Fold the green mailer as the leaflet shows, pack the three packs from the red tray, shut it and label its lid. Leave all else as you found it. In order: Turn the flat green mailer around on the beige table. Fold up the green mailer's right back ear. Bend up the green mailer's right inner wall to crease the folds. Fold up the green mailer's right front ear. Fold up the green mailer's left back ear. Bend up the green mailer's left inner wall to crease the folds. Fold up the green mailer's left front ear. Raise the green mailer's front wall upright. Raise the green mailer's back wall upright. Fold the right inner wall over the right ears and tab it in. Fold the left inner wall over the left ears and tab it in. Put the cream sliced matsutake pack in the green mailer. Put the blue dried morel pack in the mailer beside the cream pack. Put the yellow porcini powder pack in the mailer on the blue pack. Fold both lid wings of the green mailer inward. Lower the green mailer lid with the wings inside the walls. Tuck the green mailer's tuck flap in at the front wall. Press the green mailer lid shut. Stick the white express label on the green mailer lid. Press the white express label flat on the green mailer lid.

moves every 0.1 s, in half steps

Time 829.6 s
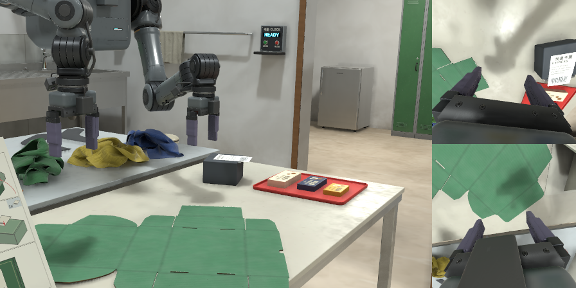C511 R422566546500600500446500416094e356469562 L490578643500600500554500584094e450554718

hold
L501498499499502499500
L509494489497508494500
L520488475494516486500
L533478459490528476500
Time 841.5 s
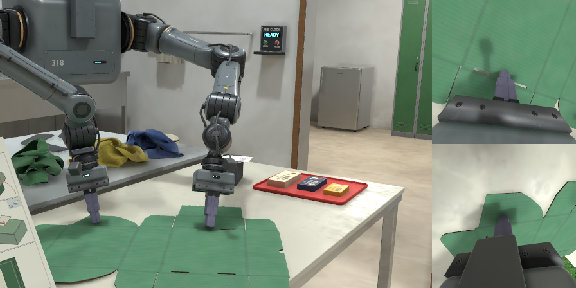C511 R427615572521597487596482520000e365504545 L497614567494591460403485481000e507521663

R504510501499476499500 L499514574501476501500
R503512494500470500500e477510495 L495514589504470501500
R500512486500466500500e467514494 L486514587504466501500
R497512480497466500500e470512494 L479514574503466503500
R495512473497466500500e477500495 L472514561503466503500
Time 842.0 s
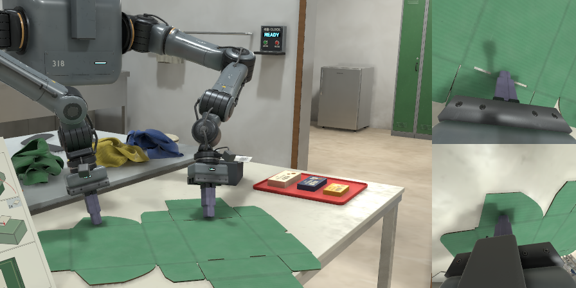C511 R428615570524597494586482547000e359505544 L495614586507591460413485452000e515524679

R496512466499466499500e476498496 L467512554503466503500
R496510460499468499500e473504496 L460514548503466503500
R498512456497468500500e473514496 L457514539503466503500
R497512451497466500500 L451514531503468503500
R500512448499466499500 L450514524501468501500
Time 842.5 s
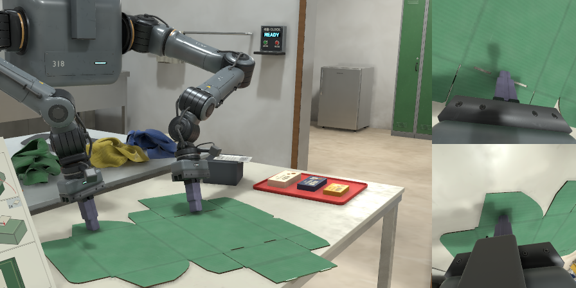C511 R428615560525597501569482570000e352505543 L487614596518592464431486429000e514527680

R503510445497466497500e494508500 L448514517500466503500
R504512443497466497500e494514500 L445514511502466504500
R507512443499466499500e507512501 L444514507503466503500e463522443
R510512443499466499500 L442514503501466501500e460510432
R516512443499466499500 L445514497500466503500e456498427
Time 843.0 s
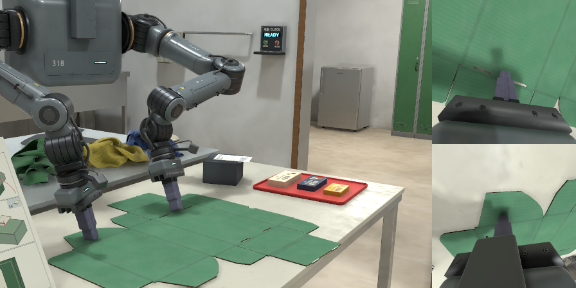C511 R431615545524597509543481589000e353505543 L475614598528592472457486411000e506531667

R517512447499468499500 L448514494500468503500e453496430
R517512459499474499500 L456514494500474503500e455498443
R512512470499480499500 L465514497500480503500e467498460
R505512483 L476514499
L483514500500496503500
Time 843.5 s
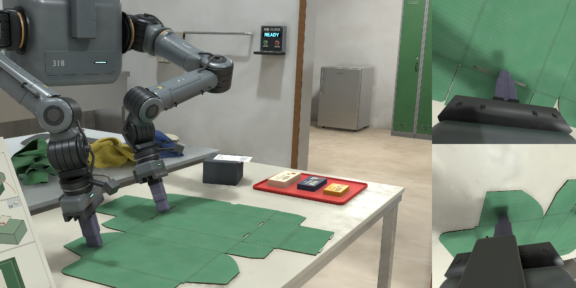C511 R435615535521597514523481596000e361504544 L467614596534591478477485404000e497529654

hold
hold
R497502500 L489502503
R497490503 L492490503500502503500e506480497
R503476511499506499500 L510476498500508503500e520456502
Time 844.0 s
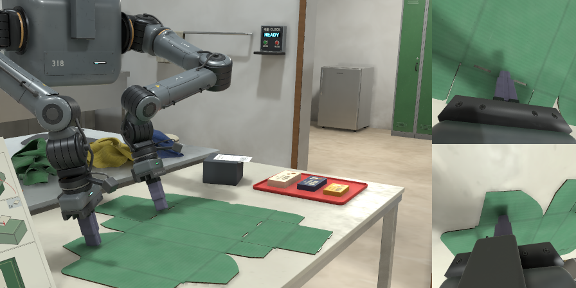C511 R434614536521597513524482595000e360504544 L465613596533592478476486404000e497527653

R516466521499516499500 L534466494501518501500e536438515
R531474537499530499500 L565476490503532500500e550442540
R542488557500544497500 L583490488503544500500
R548500571497552497500 L594500488501552501500
R550504575497556497500 L600504488501556501500
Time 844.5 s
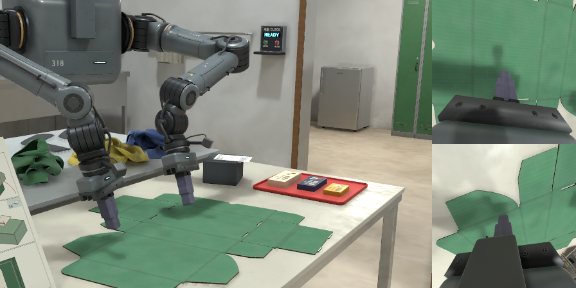C511 R444609550526597502557483581000e361504544 L486609593522593469442487419000e510515666

R553506575498558496500 L604504486503556500500
R550506575499560499500 L603504485503556500500
R550504575499560499500e576520525 L602506486503556500500
R550506575497558497500e583518532 L602506489503556500500
R545510568497554497500 L595508488501554501500
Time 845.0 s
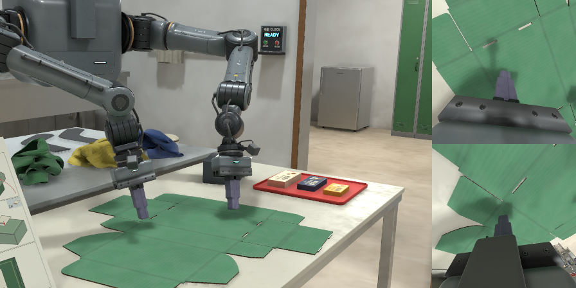C511 R457610568526596487588482543000e379510550 L511610590506594465411489455000e517510679

R538512559499548499500 L585510490501548501500
R525518540499532499500 L559518493501534499500
R512524522500518500500 L535524495501522499500
R502524507500508500500 L513526498
R500516500 L501518501
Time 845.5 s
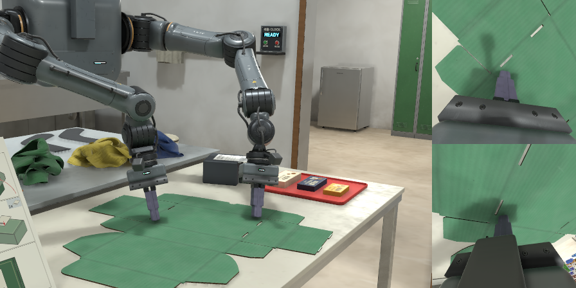C511 R463615578522595479596481518000e391517557 L526615588496594466402489482000e516511675

R497514497500492500500 L493514516500492500500
R491514495500484500500 L485514533500484500500
R486514489500476500500 L470514557501476501500
R480514483500468500500 L458514570501468501500
R477514481499464501500 L449516568503464503500
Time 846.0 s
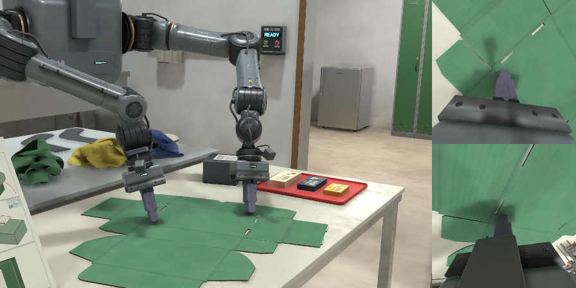C511 R462615576527595485590480538000e386515554 L521614598504593464408490462000e519512686

R478514476499464501500 L443516562503464503500
R480514475499464501500 L440516557504464501500
R480514472499464501500 L436516552504464504500
R481514471500464500500e477486489 L433516547504464504500e502510507
R484514471500464500500e481486491 L430516544503466503500e497510494
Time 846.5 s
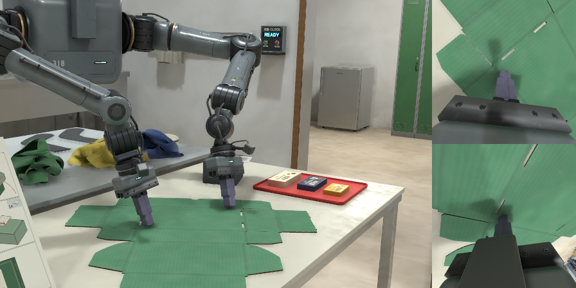C511 R459615569531595495573480566000e378511550 L508614609516593468426489434000e521513693

R487514471499464501500e489496495 L429516540503466503500
R491514475499466501500e494498497 L427516538503464503500
R495514476499466501500 L426516537503464506500
R498514479499464501500 L427516536502466504500
R505514486500464500500 L429516534502466504500
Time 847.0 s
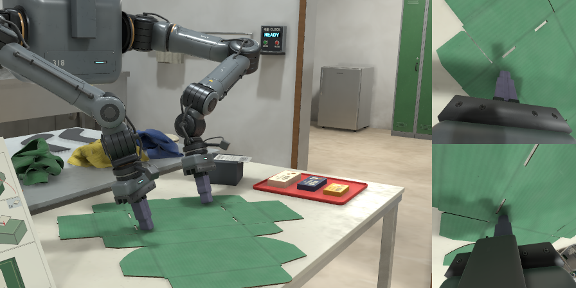C511 R460615562530595505548481586000e377508549 L493614617525593474452489413000e519517688

R510514490500466500500 L431516534502466504500e482516449
R510514498499472499500 L444516530502472504500e482508452
R507514504499478499500 L457516525504480504500e487514468
R500514506500488500500 L471516516504490504500e491514483
R499514504 L480514512502496504500
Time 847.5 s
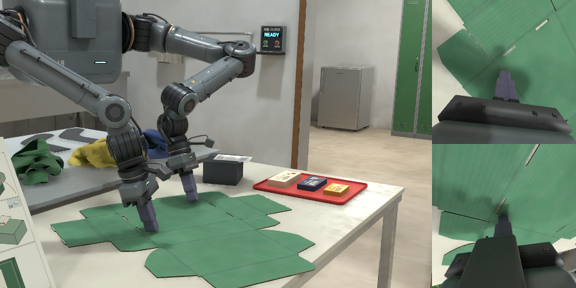C511 R463615561528596510531481593000e381507550 L485615621529593480469490406000e515519678

L485514510
hold
R497512506
R497504506 L486504509
R496492504501500499521 L487492507502502504528
R491476497501506501500 L494476494501508501500e503470491
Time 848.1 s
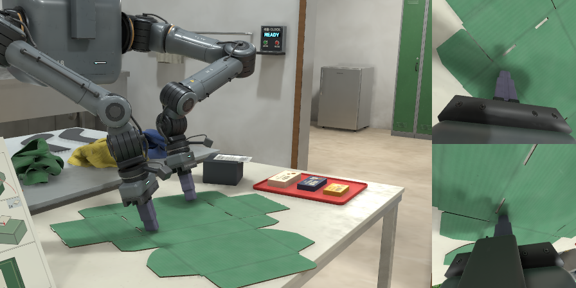C511 R463614561528595510531481593000e380507550 L483614622528594480469489406000e516518678

R493460485502516504540 L505462474501518499540e501448482
R485462466503534511540 L513466446504536498540e501452484
R474474455506550517540 L518478429508552497540
R466484451508560521540 L518488418510562496540
R465492447508562524540 L518498412510566496540
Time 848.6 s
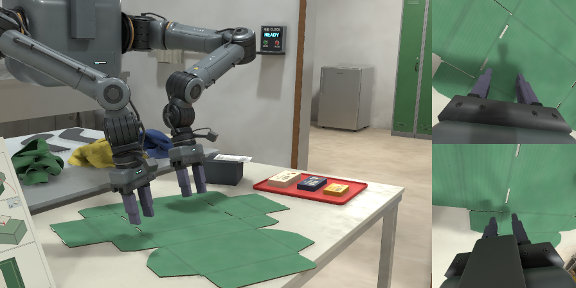C511 R457606552519598506565483574041e378503549 L486607607522595476435496424059e515508673

R469506446506552522500 L517512425508556497529
R475520451502538518500 L513526446504542498500
R482528464499522513500 L505538474501524499500
R491528478499508507500 L503542494501510499500
R497518489 L500534500
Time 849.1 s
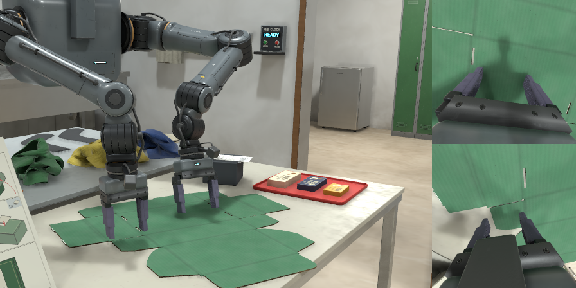C511 R451611541506600504586493550066e383507551 L489614594515596475414500449088e512511667

L499520499
L500518500
hold
hold
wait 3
R496500499
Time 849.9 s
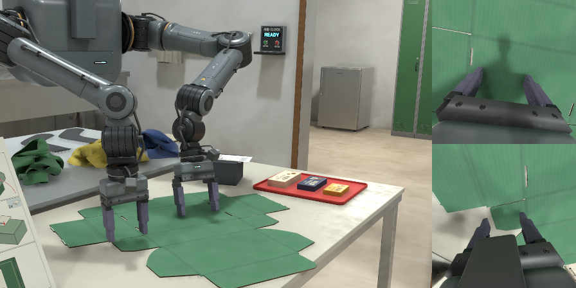C511 R451611540506600504586493551066e383507552 L489615594515596475413500450088e512511667

hold
hold
hold
R499518499499498501500
R499532499
R503526503500498500500
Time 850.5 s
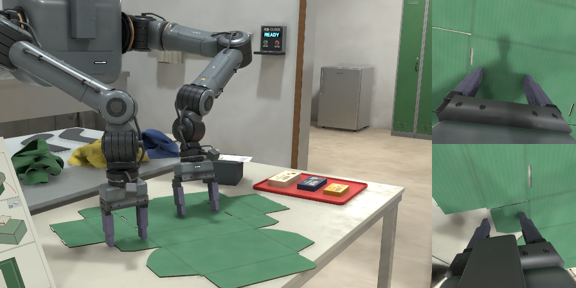C511 R451614540505600503586494551066e384509552 L489615594515596475413500450088e512511667

R509508503
R511504505
R513504507
hold
R506502506
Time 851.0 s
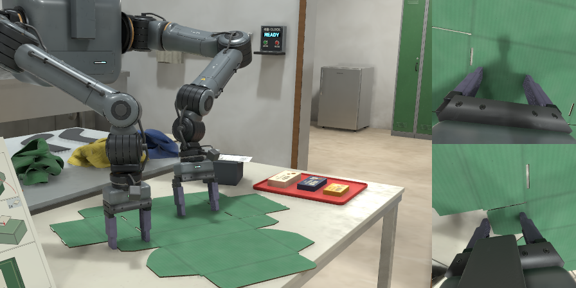C511 R452616541504600502586495551067e386510554 L489615594515596475413500450088e512511667

R506494506e501490499
R504484504
R504474504
R507468504
R510466507503500494500
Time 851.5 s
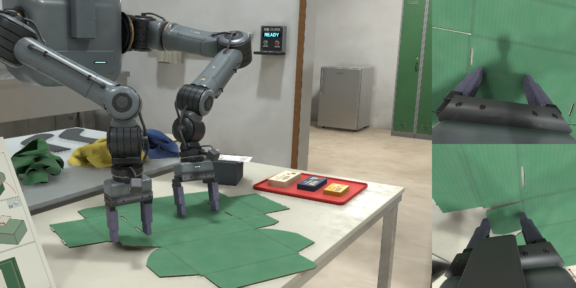C511 R453611541504600503585495552067e386506553 L489615594515596475413500450088e512511667

R513464510505500491500
R517462511508500486500
R520462514512498481500
R523464516515498476500
R524464518518500470500
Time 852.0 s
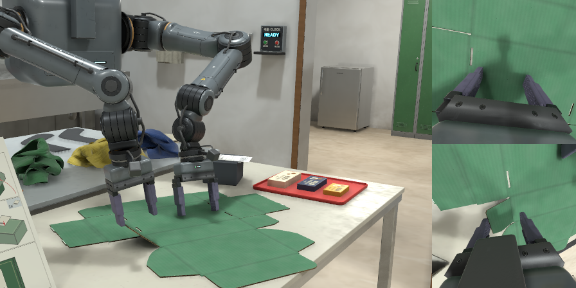C511 R457601543518598511584479551067e378503549 L489615594515596475414500450088e512511667

R529468522519500468500
R533472523518500470500
R539478526518500473500
R542486529515500476500
R543498530512500479500
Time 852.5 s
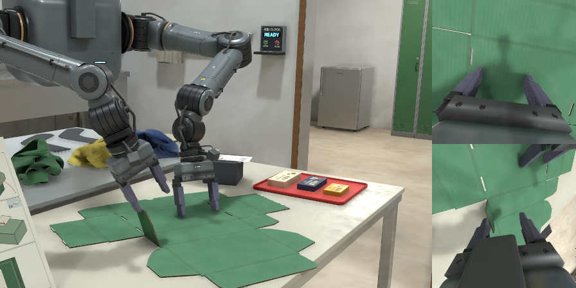C511 R466592549541588524575453546066e367505545 L489615594515596475414500450088e512511667

R543508530512500481500
R542522529
R537534527501500496493
R536530520497500500500
R524540512494500506484
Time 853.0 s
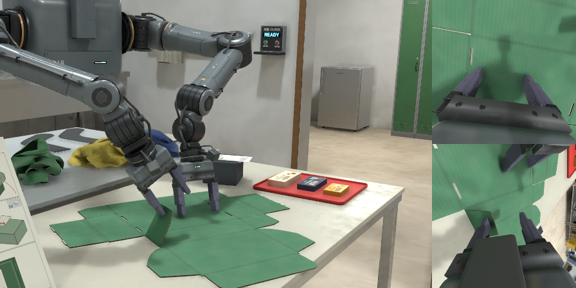C511 R476596556547583529571445543066e374512548 L489615594515596475414500450088e512511667

R516548510493500510500
R510548507493500510500
R504544504492500512500
R500540500492500512500
R499528499
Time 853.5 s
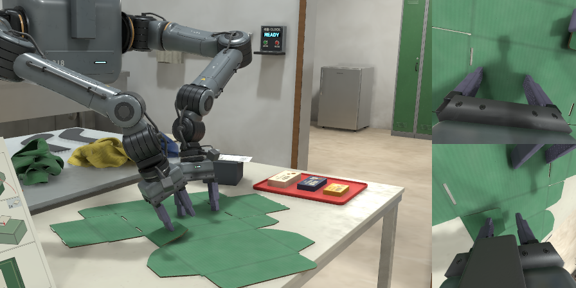C511 R480609558538590523576456547050e386516554 L489615594515596475414500450088e512511667

R496520499
R494514497
hold
hold
R494508497
R490494496499500501500
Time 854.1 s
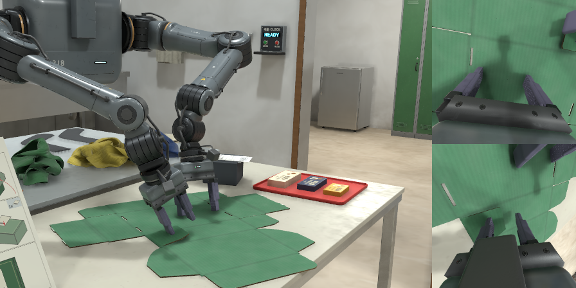C511 R480611558537590522577457547049e386516555 L489615594515596475414500450088e512511667

R483474489497500506506e493472493
R471442484493500510500e488446486
R460418478490500516511e488428483
R440424476488500521500e481430488
R422442481486500523505
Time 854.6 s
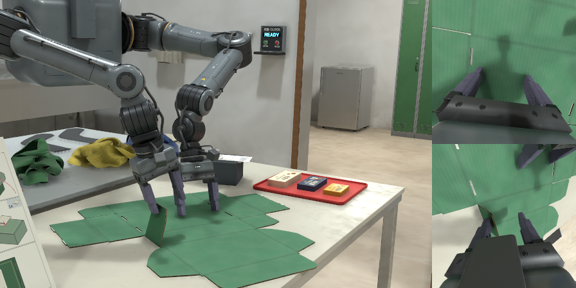C511 R471595553526595515581470550061e383502551 L489615594515596475414500450088e512511667

R402470487489500520500
R388494493490500516500
R381516497493500513500
R383528501496500510500
R386538504497500509500
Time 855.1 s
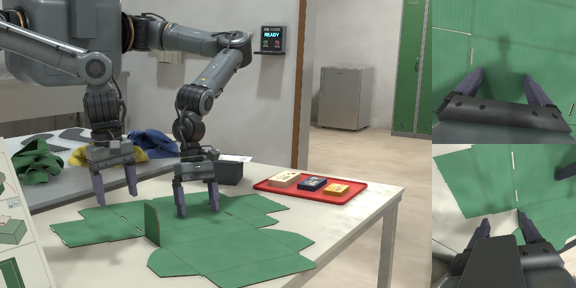C511 R444594551513599508585485551066e364497545 L489615594515596475414500450088e512511667

R391546507496500507500e429510487
R401554508496500507500
R418556508496500507500
R444548504496500507500
R468536502497500506500
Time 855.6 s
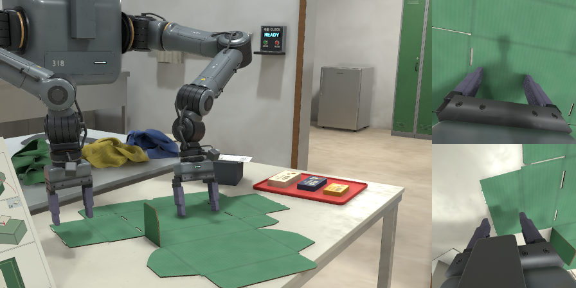C511 R417608554506600503585493552066e350502542 L489615594515596475414500450088e512511667

R484520502
hold
R499500499
hold
R499502499
R501520499
R504534498500498500500
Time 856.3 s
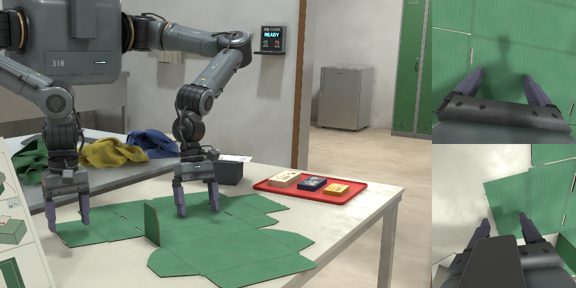C511 R416613554505600503585494552066e350504542 L489615594515596475414500450088e512511667

R507526501
R507510504
R509504505
R513504507
R514502508
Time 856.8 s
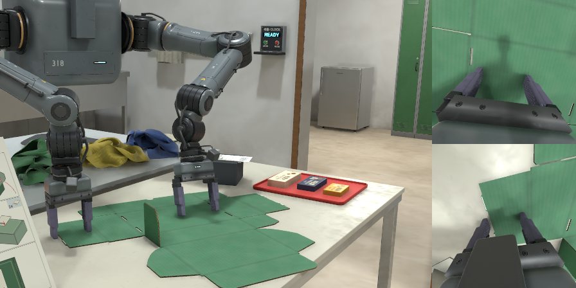C511 R417616554503600502585496552067e354506543 L489615594515596475414500450088e512511667

hold
R504494504
R503486503
R503476503
R504468504
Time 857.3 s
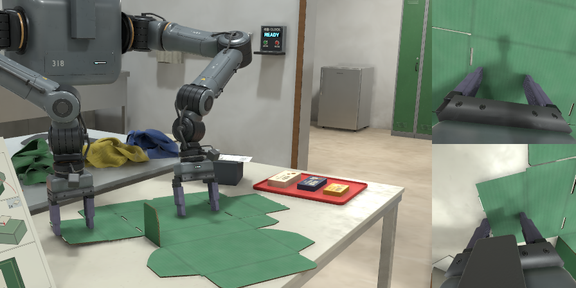C511 R418613555504600502585495552067e353505543 L489615594515596475414500450088e512511667

R509462505503500494500e489476497
R512460508507500490500
R517456511511500483500
R520454514514500477500
R523456516516500474500
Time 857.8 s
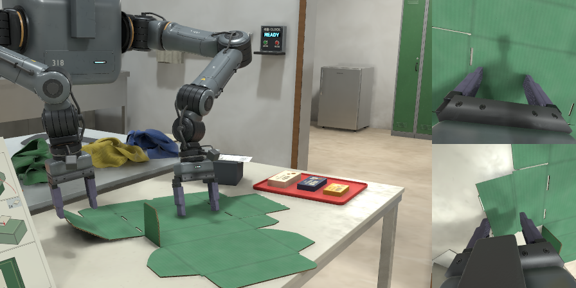C511 R421602556515598509584483551067e345500542 L489615594515596475414500450088e512511667

R520464514518500470493
R491488497520498467500
R461518477520500467483
R454542473520500467500
R463554478519500468500
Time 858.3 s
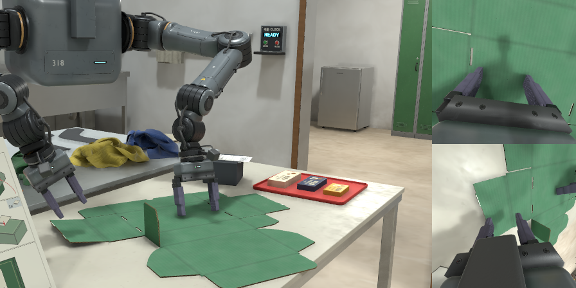C511 R417603554541587526574451546050e322506546 L489615594515596475414500450088e512511667

R480548489516500474500
R496534499512500479500
R507516504508500486500
R512502508505502491500
R514486508503502494500
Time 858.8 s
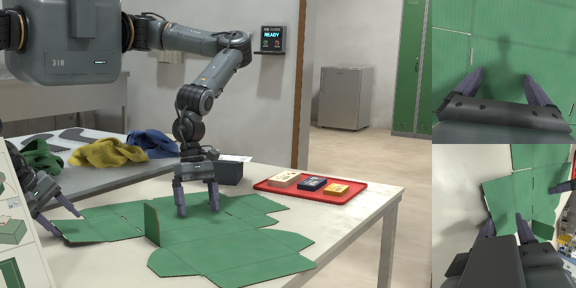C511 R416610553556575534564434539050e317512548 L489615594515596475414500450088e512511667

R512476508501500496494
R516476510503500494500
R517484511504500496478
R514500511505498491500
R510512507507500490460
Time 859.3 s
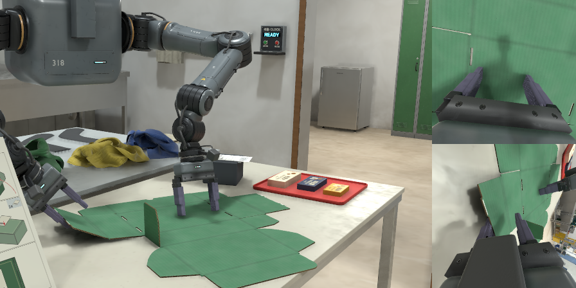C511 R420606556560571537560430537041e317513548 L489615594515596475414500450088e512511667

R504512504504500493460e508504497
Re510498496
hold
hold
hold
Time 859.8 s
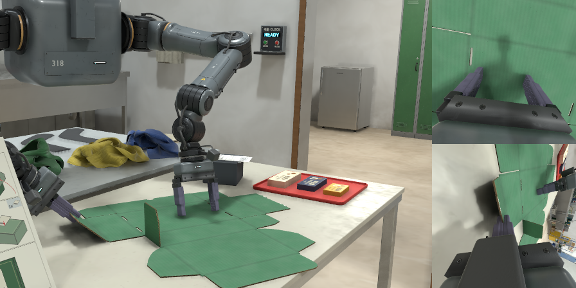C511 R419606555562568538558427536003e317513548 L489615594515596475413500450088e512511667

R507506507
R512490508495500509500
R516470512489500517500
R522454515488500521500
R526450516488498521500
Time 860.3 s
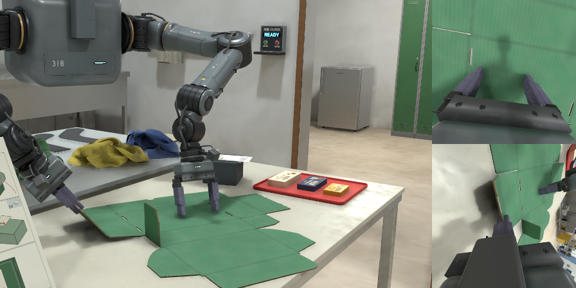C511 R421601557554578532567437540002e319508546 L489615594515596475413500450088e512511667

R533448523488498521500
R540448527486498523500
R547454531485498527500
R552462536484498529500
R556470537482498530500
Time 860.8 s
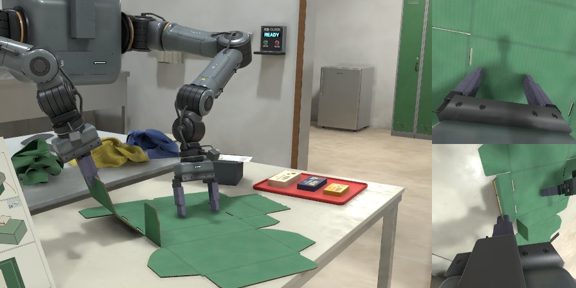C511 R431587562529594517580466549002e340496543 L489615594515596475413500450088e512511667

R556478537484498529522
R537492527490498516500
R517506514
hold
hold
